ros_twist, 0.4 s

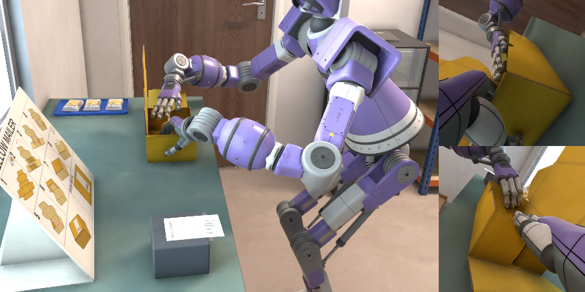R 541 -114 836, 3 35 -93, 33 88 34, 28, tips 49 106 74, 26 143 97, 4 153 102, -18 147 95. L 565 129 861, 54 -26 -80, 1 96 -30, 26, tips 13 -30 123, 21 -71 124, 4 -70 124, -13 -73 122. Base. Camera 613 1393 1480, -14 -89 -44, -99 14 2

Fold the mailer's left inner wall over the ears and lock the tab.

right_twist: {linear: {x: 0.000, y: 0.000, z: 0.000}, angular: {x: 0.00, y: 0.00, z: 0.00}}
right_gripper: {position: 0.029}
right_thumb: {thumb_x: 0.000, thumb_y: 0.000, thumb_z: 0.000}
right_index: {index_x: 0.000, index_y: 0.000, index_z: 0.000}
right_middle: {middle_x: 0.000, middle_y: 0.000, middle_z: 0.000}
right_ring: {ring_x: 0.001, ring_y: -0.013, ring_z: 0.007}
left_twist: {linear: {x: 0.000, y: 0.000, z: 0.016}, angular: {x: 0.00, y: 0.00, z: 0.00}}
left_gripper: {position: 0.029}
left_thumb: {thumb_x: 0.005, thumb_y: 0.003, thumb_z: 0.005}
left_index: {index_x: 0.000, index_y: -0.011, index_z: 0.004}
left_middle: {middle_x: 0.000, middle_y: -0.006, middle_z: 0.003}
left_ring: {ring_x: 0.000, ring_y: 0.012, ring_z: 0.000}
cmd_vel: {linear: {x: 0.000, y: 0.000}, angular: {z: 0.000}}
